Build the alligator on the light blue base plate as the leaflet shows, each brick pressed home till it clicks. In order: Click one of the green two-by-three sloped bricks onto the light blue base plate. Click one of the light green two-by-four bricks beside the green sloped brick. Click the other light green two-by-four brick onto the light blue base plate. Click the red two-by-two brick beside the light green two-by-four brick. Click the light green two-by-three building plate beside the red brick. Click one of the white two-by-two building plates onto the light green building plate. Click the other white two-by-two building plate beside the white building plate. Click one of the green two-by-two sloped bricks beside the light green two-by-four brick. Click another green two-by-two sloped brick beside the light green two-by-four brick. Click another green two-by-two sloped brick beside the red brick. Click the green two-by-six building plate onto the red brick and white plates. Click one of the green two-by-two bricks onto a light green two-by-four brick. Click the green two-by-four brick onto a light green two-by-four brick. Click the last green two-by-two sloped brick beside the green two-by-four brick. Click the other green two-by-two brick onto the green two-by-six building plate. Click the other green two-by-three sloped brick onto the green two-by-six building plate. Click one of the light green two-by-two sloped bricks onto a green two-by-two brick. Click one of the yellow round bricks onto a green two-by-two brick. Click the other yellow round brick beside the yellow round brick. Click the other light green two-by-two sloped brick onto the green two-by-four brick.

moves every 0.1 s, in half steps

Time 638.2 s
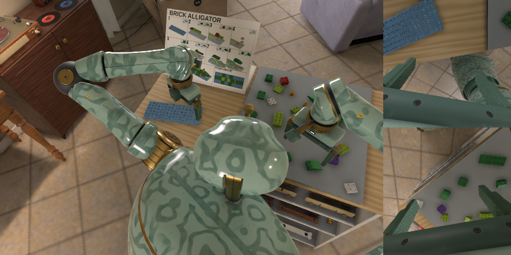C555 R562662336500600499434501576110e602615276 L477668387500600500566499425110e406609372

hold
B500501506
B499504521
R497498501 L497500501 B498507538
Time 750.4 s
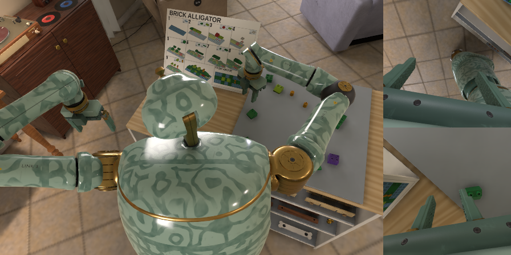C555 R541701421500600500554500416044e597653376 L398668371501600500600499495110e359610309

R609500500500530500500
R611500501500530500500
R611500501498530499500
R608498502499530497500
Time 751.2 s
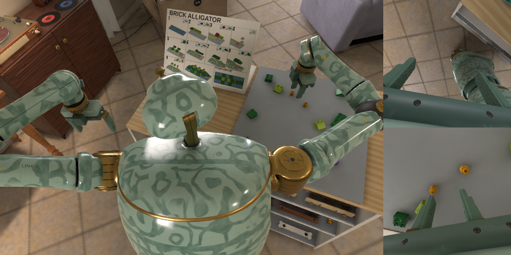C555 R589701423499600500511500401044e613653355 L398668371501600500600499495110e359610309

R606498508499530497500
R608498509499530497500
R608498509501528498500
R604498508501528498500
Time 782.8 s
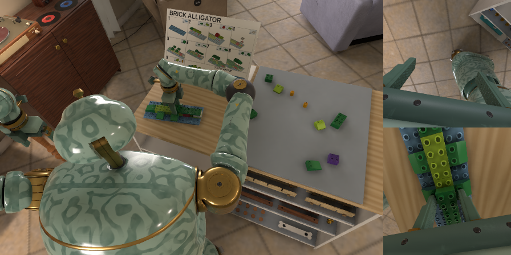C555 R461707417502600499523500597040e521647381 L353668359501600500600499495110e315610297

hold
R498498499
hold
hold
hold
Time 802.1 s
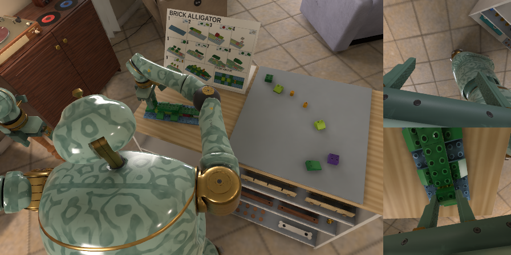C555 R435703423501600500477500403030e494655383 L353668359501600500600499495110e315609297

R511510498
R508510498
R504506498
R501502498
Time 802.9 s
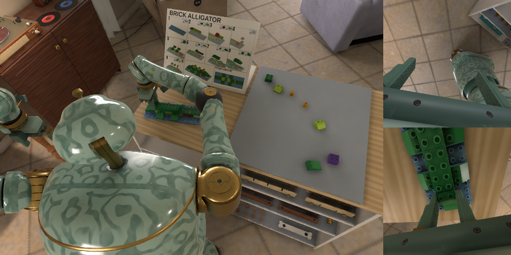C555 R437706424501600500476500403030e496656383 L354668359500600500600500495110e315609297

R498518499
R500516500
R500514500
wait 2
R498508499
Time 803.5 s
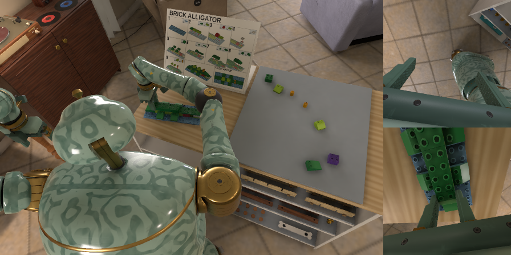C555 R437706423501600501476501403030e496657383 L353668359501600500600499495110e315609297

R498502499499498502510
hold
hold
hold
hold
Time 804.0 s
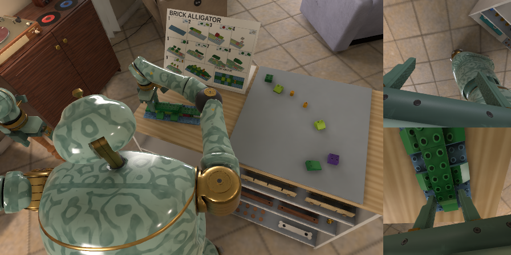C555 R437707423501600500477500403040e496657383 L353668359500600500600500495110e315609297

hold
R501480498
R501462498500500500504
R501460498
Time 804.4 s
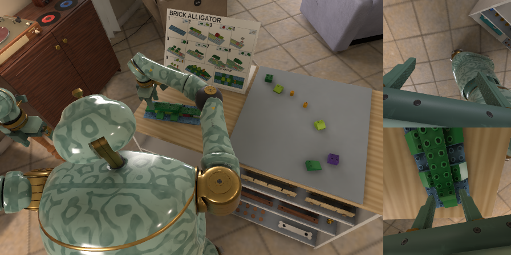C555 R437702423501600500477500403044e496654383 L353668359500600500600500495110e315609297

R500468500
R500482500
hold
R499498497
hold
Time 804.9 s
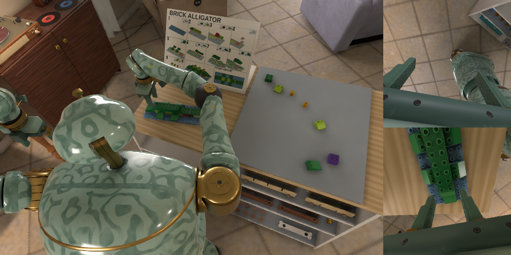C555 R437699423501600500477500403044e496652383 L353668359501600500600499495110e315609297

hold
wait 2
B503498500
B507496500
B511493500
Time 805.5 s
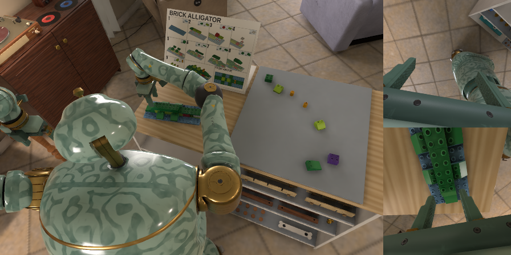C555 R438698425501600500477500403044e497652385 L354668360501600500600499495110e316609298

R502500501 B514491500
B516490500
B518488500
B520487500
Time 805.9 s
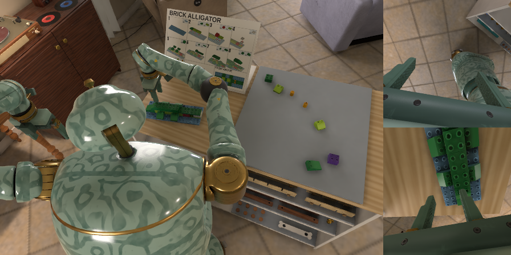C555 R442698431501600500477500403044e502652391 L359668367501600500600499495110e321609305

B521487500
B521487500
B520487501
B518488500
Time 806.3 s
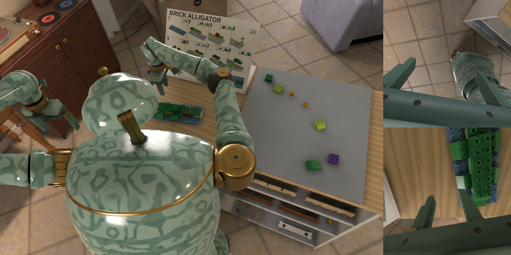C555 R449699440501600500477500403044e508652400 L365668376501600500600499495110e327609313

B516489500
B514491500
B511493500
B508495500
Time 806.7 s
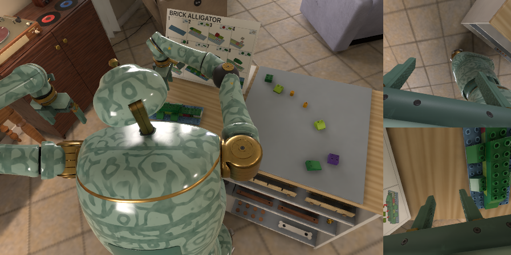C555 R453699446500600500477500403044e512652406 L370668382500600500600500495110e331609319

hold
hold
hold
hold
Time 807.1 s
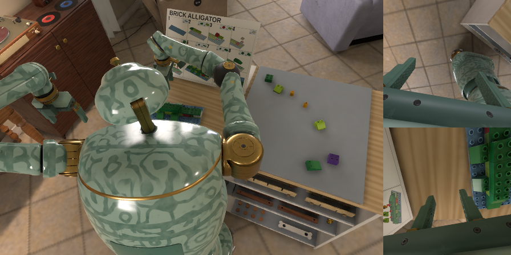C555 R453698447501600500477500403044e513652407 L370668382501600500600499495110e332609320

hold
hold
R504498498
R523498499
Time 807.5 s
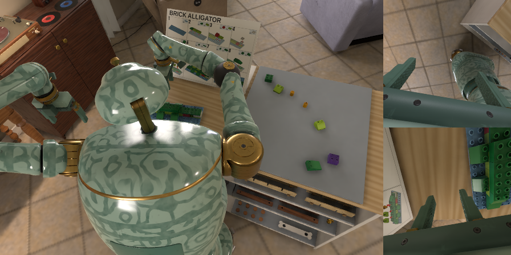C555 R454698447501600500477500403044e513652407 L370668382501600500600499495110e332609320

R544498499500502500500
R569500494
R586500488500502500500
R597498479500504500500
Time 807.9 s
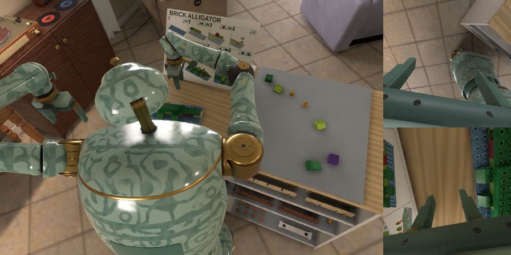C555 R468699446500600500476500403044e527652406 L370668382501600500600499495110e332610320

R601496470500504500500
R600498457500504500500
R597498448498504499500
R591500441498504499500
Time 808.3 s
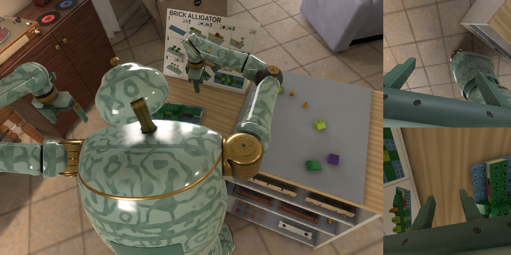C555 R489698437500600501473501404044e550654400 L370668382501600500600499495110e332610320

R589500438498504499500
R587498436498504499500
R587498436498504499500
R591500439498504499500
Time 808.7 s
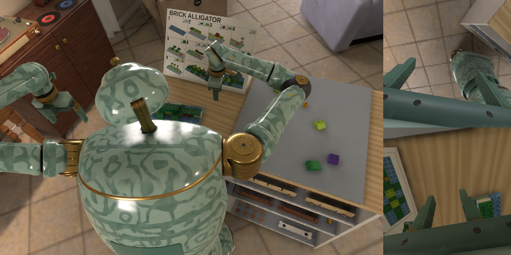C555 R508698424500600501470501405044e569655387 L370668382501600500600499495110e332610320

R593500445498504499500
R599498462498504499500
R604498479498504499500
R602498507497504501500
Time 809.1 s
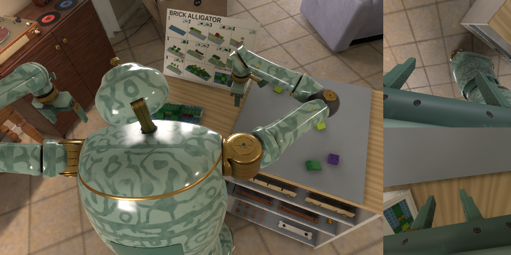C555 R529698415500600501467501405044e584654369 L370668382501600500600499495110e332610320

R597498535
R587500560500504500500
R575500574501504498500
R569500584501504498500
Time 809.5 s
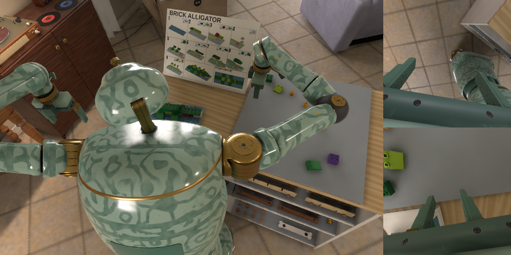C555 R548699426499600499465499406044e586653366 L370668382501600500600499495110e332609320

R561500588501504498500
R554502588501504498500
R547506583
R539508573503502499500
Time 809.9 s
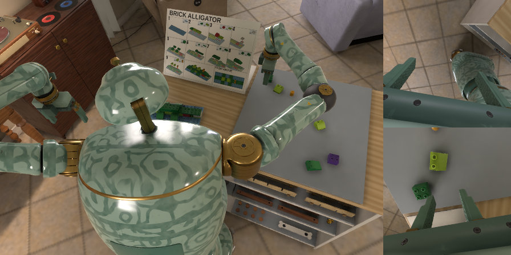C555 R561700445499600499462499407044e579652376 L370668382500600500600500495110e332609320

R530510559503504499500
R519516540
R510518524
R505512511
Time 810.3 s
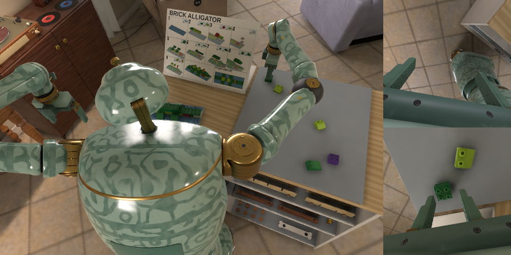C555 R566703454499600499461499408044e573653383 L370668382500600500600500495110e332609320

hold
R500498500501500498500
hold
R499500502
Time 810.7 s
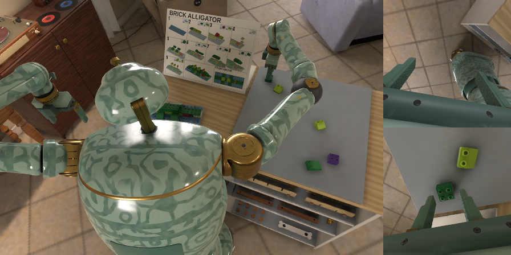C555 R566704455500600500461500408044e573653383 L370668382500600500600500495110e332609320

R499510504500498500500
R501518506
R502522504
R502520501
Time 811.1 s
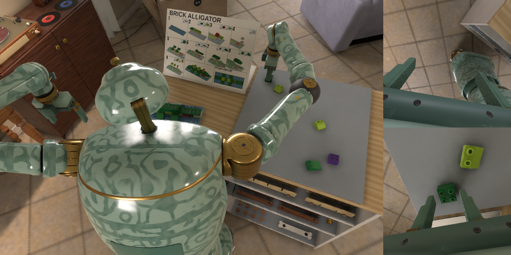C555 R566707456500600500462500408044e572655384 L370668382500600500600499495110e332609320

R500516500
R498514499
hold
R501502498
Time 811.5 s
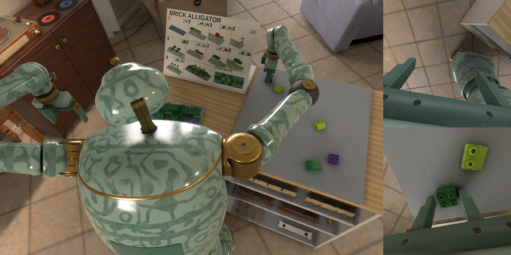C555 R566710456500600500462500408044e572656384 L370668382500600500600500495110e332609320

hold
R501498498500498500460
R500498500500498500460
R498498499500500500460
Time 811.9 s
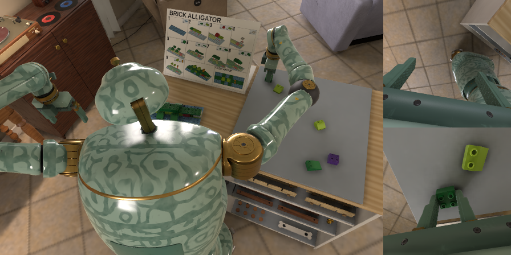C555 R566710456500600500462500407030e572656384 L370668382500600500600500495110e332609320

R498498499500500500490
R501498498500500500490
R501500498500500500490
hold
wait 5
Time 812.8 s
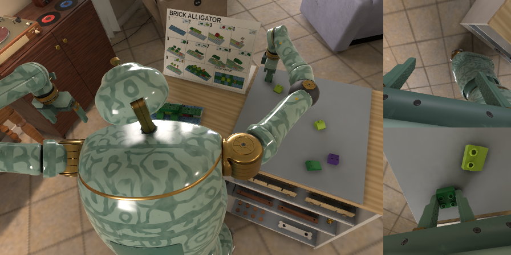C555 R566710456500600500462500407030e572656384 L370668382500600500600500495110e332609320

R499476497
R496452492
R484438470
R471438444500498500500
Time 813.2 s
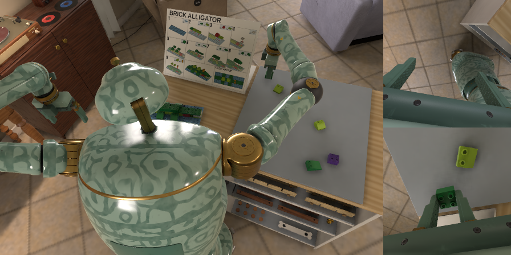C555 R564702453500600500462500407030e574653382 L370668382501600500600499495110e332609320

R460452421500496500500
R448468410500496500500
R438484411499496502500
R429494417496496502500
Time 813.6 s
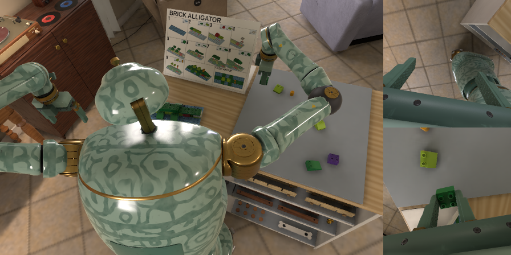C555 R554695435501600502465502406030e583651370 L370668382501600500600499495110e332609320

R416500428497496501500
R403500443499496502500
R394500461499496502500
R389500477499494502500
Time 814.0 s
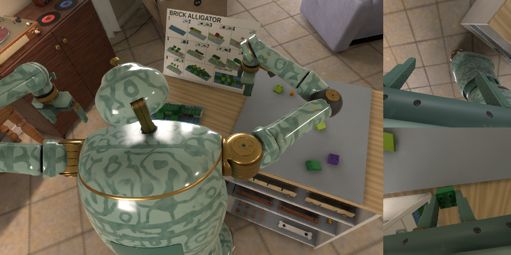C555 R534695423501600501468501405030e582653371 L370668382500600500600500495110e332609320

R388500491
R386500497499496502500
R386500499499496502500
R386500499499496502500
